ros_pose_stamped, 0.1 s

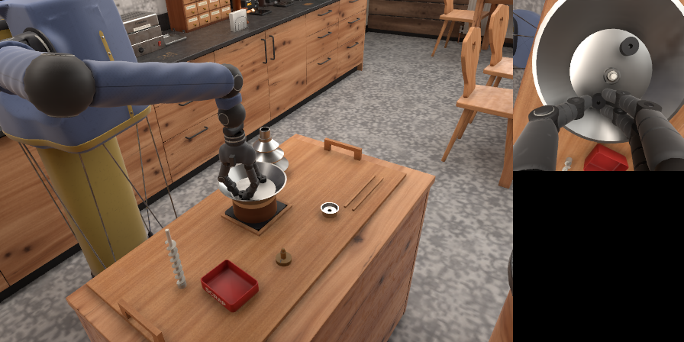R 693 -21 131, 1 0 -100, 97 26 1, 14, tips 0 -22 177, 15 15 178, -15 14 178. Base. Camera 1296 -820 863, -47 69 -55, 85 52 -8
pose: {position: {x: 0.6927, y: -0.0209, z: 0.1313}, orientation: {x: 0.608, y: 0.794, z: 0.003, w: 0.005}}
gripper: {position: 0.0139}
thumb: {thumb_x: 0.0000, thumb_y: -0.0218, thumb_z: 0.1765}
index: {index_x: 0.0152, index_y: 0.0149, index_z: 0.1777}
middle: {middle_x: -0.0152, middle_y: 0.0142, middle_z: 0.1782}
base: {forward: 0.0000, left: 0.0000, turn_left: 0.000}

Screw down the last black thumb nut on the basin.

pose: {position: {x: 0.6923, y: -0.0201, z: 0.1330}, orientation: {x: 0.558, y: 0.830, z: 0.004, w: 0.004}}
gripper: {position: 0.0166}
thumb: {thumb_x: 0.0000, thumb_y: -0.0238, thumb_z: 0.1766}
index: {index_x: 0.0152, index_y: 0.0169, index_z: 0.1777}
middle: {middle_x: -0.0152, middle_y: 0.0162, middle_z: 0.1782}
